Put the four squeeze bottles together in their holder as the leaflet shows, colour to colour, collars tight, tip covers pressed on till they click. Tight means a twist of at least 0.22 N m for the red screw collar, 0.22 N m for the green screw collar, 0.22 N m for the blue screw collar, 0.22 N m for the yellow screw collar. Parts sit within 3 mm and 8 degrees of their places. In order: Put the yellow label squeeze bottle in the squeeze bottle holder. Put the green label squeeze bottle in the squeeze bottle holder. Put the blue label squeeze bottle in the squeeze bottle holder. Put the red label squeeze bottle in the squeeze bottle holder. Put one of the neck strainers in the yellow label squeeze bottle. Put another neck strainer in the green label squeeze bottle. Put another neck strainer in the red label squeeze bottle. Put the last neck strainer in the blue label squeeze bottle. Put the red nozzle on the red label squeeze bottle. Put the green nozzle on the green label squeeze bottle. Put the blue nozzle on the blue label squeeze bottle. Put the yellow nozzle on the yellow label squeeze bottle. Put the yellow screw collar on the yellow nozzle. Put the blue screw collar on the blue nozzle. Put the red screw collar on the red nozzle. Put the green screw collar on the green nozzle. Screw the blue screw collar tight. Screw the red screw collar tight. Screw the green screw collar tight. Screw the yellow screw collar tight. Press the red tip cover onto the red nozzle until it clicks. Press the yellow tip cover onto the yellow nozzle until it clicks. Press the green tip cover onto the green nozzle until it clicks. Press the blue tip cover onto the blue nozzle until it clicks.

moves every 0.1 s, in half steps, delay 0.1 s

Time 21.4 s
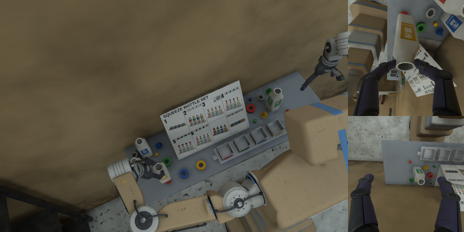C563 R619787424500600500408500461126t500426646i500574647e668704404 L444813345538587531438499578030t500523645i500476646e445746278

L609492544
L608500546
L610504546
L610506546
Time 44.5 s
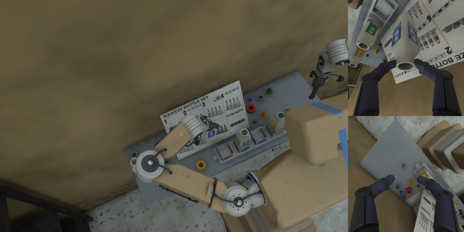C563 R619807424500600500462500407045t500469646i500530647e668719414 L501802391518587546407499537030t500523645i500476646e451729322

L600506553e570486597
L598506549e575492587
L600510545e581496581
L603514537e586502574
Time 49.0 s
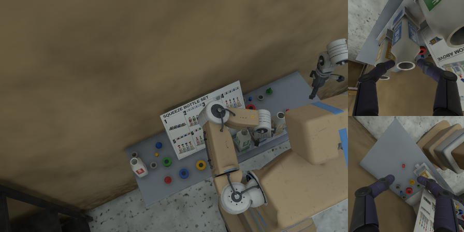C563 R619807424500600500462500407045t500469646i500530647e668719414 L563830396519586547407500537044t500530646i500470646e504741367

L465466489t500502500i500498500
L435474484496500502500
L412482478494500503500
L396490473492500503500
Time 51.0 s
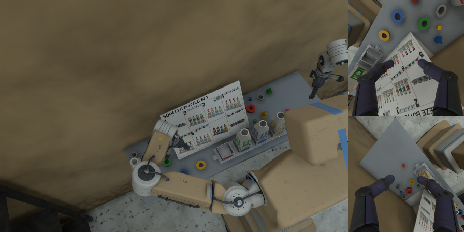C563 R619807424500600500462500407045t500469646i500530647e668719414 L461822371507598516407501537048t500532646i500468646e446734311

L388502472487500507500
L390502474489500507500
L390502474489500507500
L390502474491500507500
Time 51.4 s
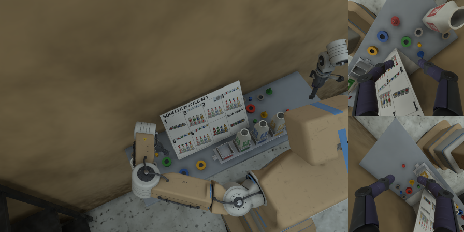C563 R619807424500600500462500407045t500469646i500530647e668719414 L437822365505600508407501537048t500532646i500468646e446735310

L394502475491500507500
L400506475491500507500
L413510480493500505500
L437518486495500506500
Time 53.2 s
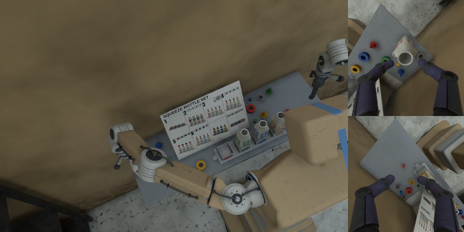C563 R619807424500600500462500407045t500469646i500530647e668719414 L408826358500600501407500537048t500532646i500468646e450742325

L504532500
L502532500500500500500
L502528498
L502520498e501520508
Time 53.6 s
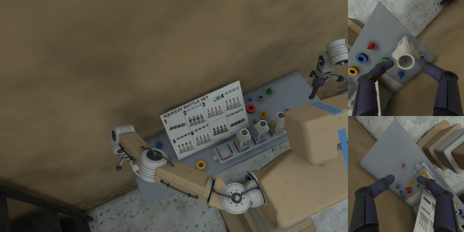C563 R619807424500600500462500407045t500469646i500530647e668719414 L409831358500600500407500537048t500532646i500468646e450745326

L502510498
hold
hold
hold
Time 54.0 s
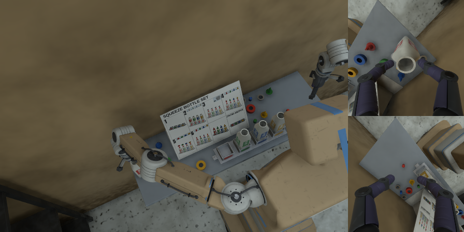C563 R619807424500600500462500407045t500469646i500530647e668719414 L409834358500600500407500537048t500532646i500468646e450747326

Lt500496500i500504500
hold
Lt500496500i500504500
Lt500496500i500504500
Lt500496500i500504500
Lt500496500i500504500
Lt500496500i500504500
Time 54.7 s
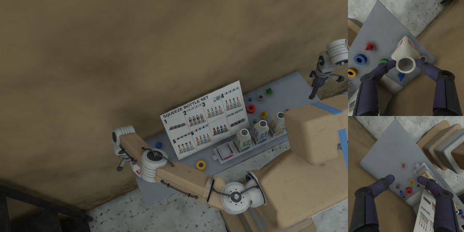C563 R619807424500600500462500407045t500469646i500530647e668719414 L409834358500600500407500537034t500525646i500474646e450747326

Lt500497499i500504499
Lt500489497i500517495
Lt500481493i500529489
Lt500479491i500532486
Lt500477491i500532486
Li500532486
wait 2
L506484499
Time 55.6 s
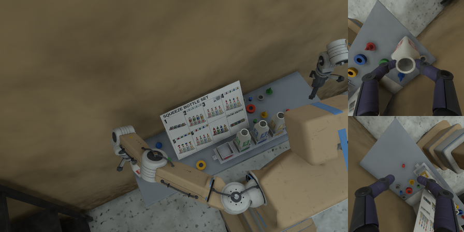C563 R619807424500600500462500407045t500469646i500530647e668719414 L409834358500600500407500537030t500523645i500476646e450747326

L514466499
L538456503
L566456506
L590460508
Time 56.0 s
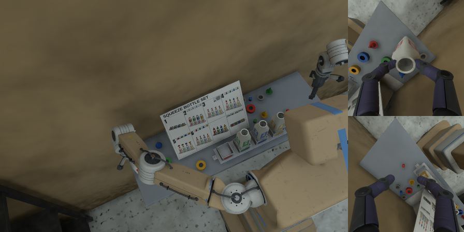C563 R619807424500600500462500407045t500469646i500530647e668719414 L412829359500600500407500537030t500523645i500476646e448743322

L600466509e493468463
L609474512e498470476
L611480512e503470490
L613486512e506478505
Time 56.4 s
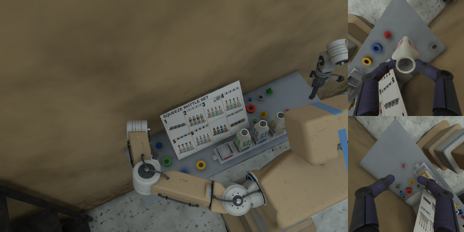C563 R619807424500600500462500407045t500469646i500530647e668719414 L431821361499600501407499537030t500523645i500476646e446736312

L613488514e510474519
L613492514e513474529
L613492516e518478542
L615494518e520484548
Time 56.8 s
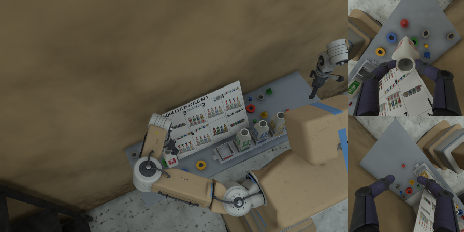C563 R619807424500600500462500407045t500469646i500530647e668719414 L454818365499600501407499537030t500523645i500476646e448731315

L615494518e525488556
L613494520e533486563
L611496520e540476566
L613496520e552470571
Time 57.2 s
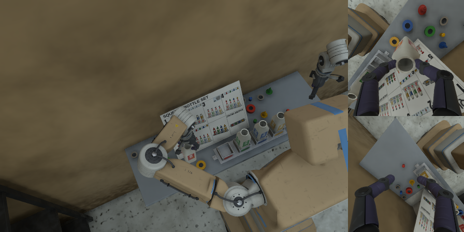C563 R619807424500600500462500407045t500469646i500530647e668719414 L477816369499600500407499537030t500523645i500476646e453728326

L611496520e556476569
L611496520e558486567
L611496520e564492568
L597500519e561496558
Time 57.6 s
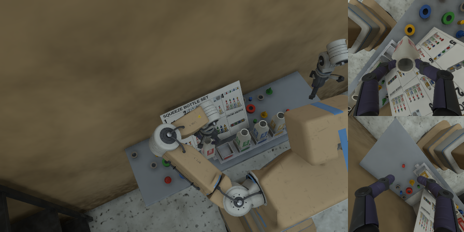C563 R619807424500600500462500407045t500469646i500530647e668719414 L500815374499600500407499537030t500523645i500476646e465723341

L583506515e556502549
L559514509e541508536
L536520505
L516516501
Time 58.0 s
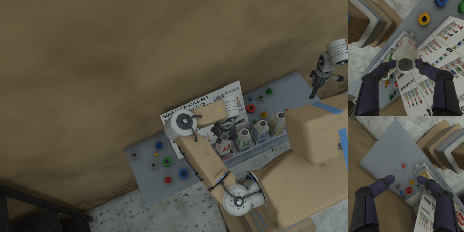C563 R619807424500600500462500407045t500469646i500530647e668719414 L517816377499600500407499537030t500523645i500476646e477724352

hold
hold
hold
hold
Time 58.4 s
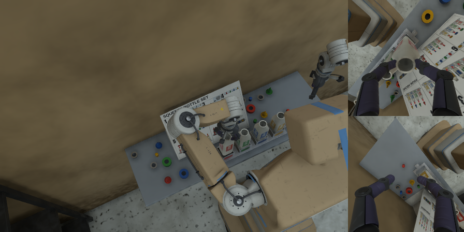C563 R619807424500600500462500407045t500469646i500530647e668719414 L519818378500600500407500537030t500523645i500476646e478725353

hold
L498500496
L496500496
hold
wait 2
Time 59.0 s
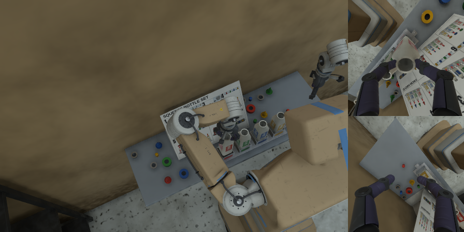C563 R619807424500600500462500407045t500469646i500530647e668719414 L519818377500600500407500537030t500523645i500476646e478725353

L502514500
L502528502500500498500
L502542500
L500550498
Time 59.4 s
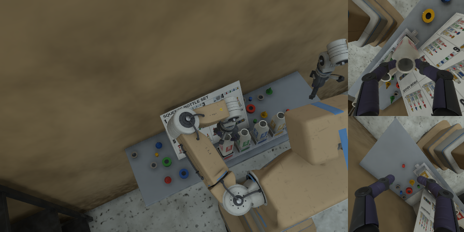C563 R619807424500600500462500407045t500469646i500530647e668719414 L519823378501600500407501537030t500523645i500476646e478728354

L500550498
L500544498
L500532498
L500522496t500483494i500525490
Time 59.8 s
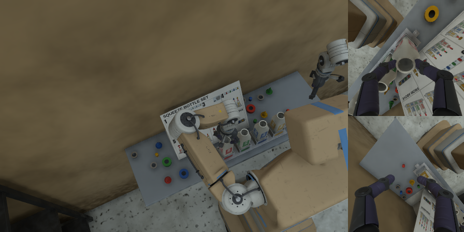C563 R619807424500600500462500407045t500469646i500530647e668719414 L519831378501600500407501537030t500523645i500476646e478734356

Lt500494499i500509498
L500504498t500501500i500499500
Lt500503500i500497500
Lt500505500i500495500
hold
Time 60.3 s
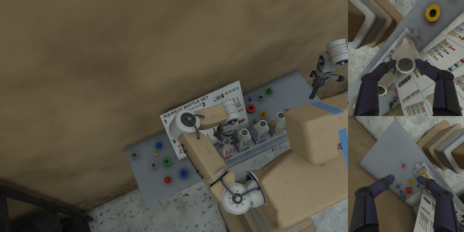C563 R619807424500600500462500407045t500469646i500530647e668719414 L519832378501600500407501537034t500525646i500474646e478736357

Lt500502500i500498500
Lt500502500i500499500
Li500499500
hold
L500502498t500501500
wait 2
R487516507500498502500 L500486498
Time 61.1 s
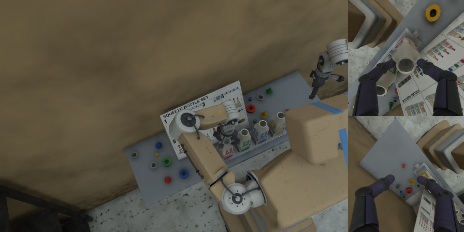C563 R619807424500600500462500407045t500469646i500530647e668719414 L519833378501600500407501537043t500531646i500470646e478736357

R470534519502496504500 L500470498
R455552532501494508500 L492462495
R444562539503492512500e460534523 L483458492e488462481
R436570545503490514500e458540524 L461458485
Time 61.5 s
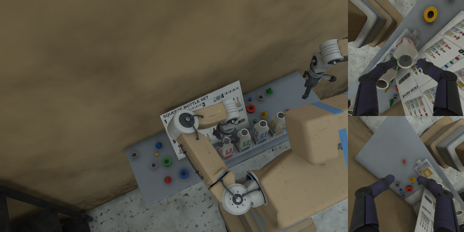C563 R612815429496600500466499406045t500469646i500530647e663723417 L518826378501600500407500537044t500531646i500470646e477732355

R434572546505488516500e460548523 L440462477
R434574546506488519500e464552519 L422462471
R434574546506488519500 L412460468
R436572546506488519500 L411460466
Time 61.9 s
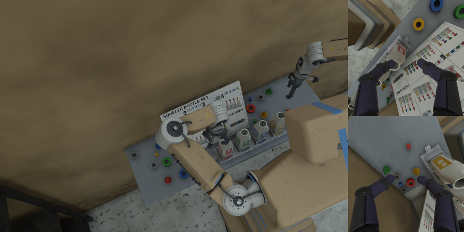C563 R598830439485599501474497404045t500469646i500530647e654732421 L505817373501600501407501537044t500531646i500470646e468725345

R436572546508488519500 L412462468498500502500
R434576546508488519500 L418466471
R436574546509488517500 L430472474
R444570541507490515500 L448478479e484488458
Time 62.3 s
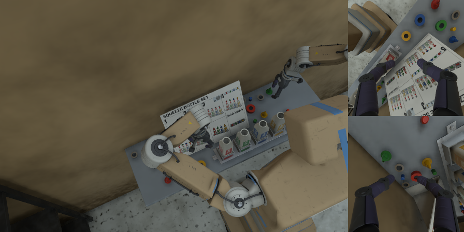C563 R584845449474596502483498402045t500469646i500530647e644745424 L487810367501600500407501537044t500531646i500470646e457722329

R455562534507494513500 L465486487
R470552521505496510500 L485492493
R485540511
R496524504
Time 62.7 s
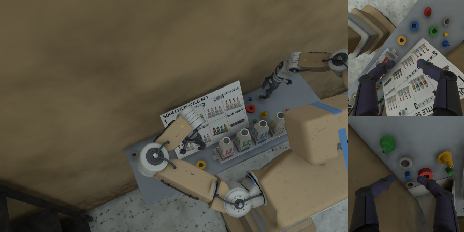C563 R575856455467594503488499401045t500469646i500530647e634757422 L481807365501600500407501537044t500531646i500470646e454721322

R500510500502500502500
R502502500
L500502498
hold
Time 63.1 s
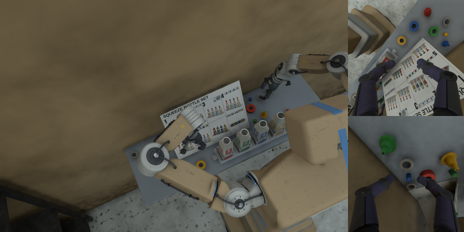C563 R575858456466594504488500401045t500469646i500530647e633760422 L481807365500600500407500537044t500531646i500470646e454720322

hold
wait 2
L504502500
hold
hold
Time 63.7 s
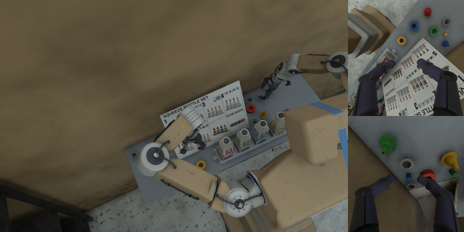C563 R575858456466594504488500401045t500469646i500530647e633760422 L481807365500600500407500537044t500531646i500470646e454721322

hold
R500510496
R500522496
R500536498
R500542498
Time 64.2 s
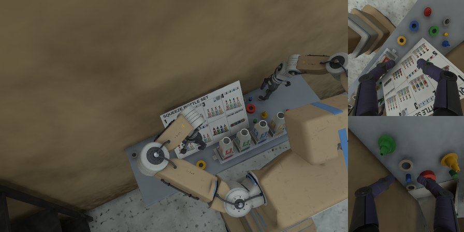C563 R575860455466594504488500401045t500469646i500530647e633762421 L481807365500600500407500537044t500531646i500470646e454721323

R500542498
R502538498
R502528498
R500518498
